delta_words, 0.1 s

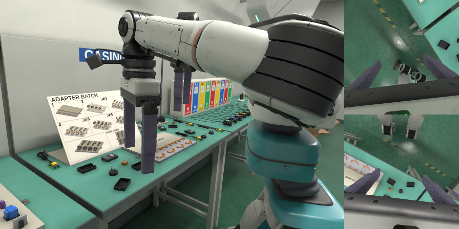R 41 133 734, 0 100 0, -25 0 -97, 128. L -66 198 451, 0 100 0, -42 0 91, 128. Base. Camera 1227, 1 23 97, 100 -5 0

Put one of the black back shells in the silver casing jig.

R right 0 L tipaway 0 B542498433
